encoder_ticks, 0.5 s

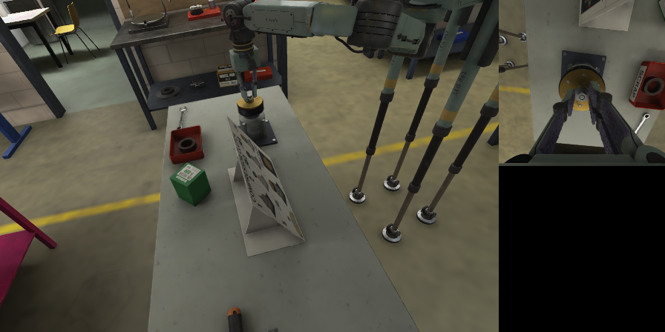R joints -33 112 90 93 68 89 -146, 736 -141 190, 0 0 -100, 100 -7 0, 24. Torso joints 618. Base. Camera 984 651 638, -18 -70 -69, -93 35 -11
1673,3323,3071,3101,2822,3063,391,24,618,0,0,2048

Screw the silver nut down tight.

1674,3306,3055,3099,2839,3079,506,11,618,0,0,2048
